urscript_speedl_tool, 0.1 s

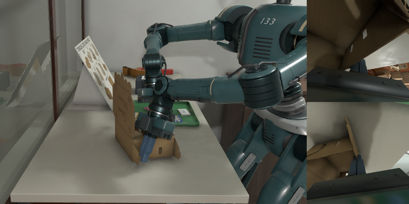R 29 412 1090, 11 95 -29, 93 1 36, 0. L -10 441 891, -29 91 -30, 71 -1 -71, 0. Base. Camera 471, 1 29 96, 100 -4 0

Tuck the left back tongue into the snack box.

speedl(in_tool([0.000, 0.000, 0.000, 0.00, 0.00, 0.00]), a=5) # right
rq_move(255) # right
speedl(in_tool([0.052, 0.010, -0.024, 0.21, 0.00, 0.45]), a=5) # left
rq_move(255) # left
set_base([0.000, 0.000, 0.00])
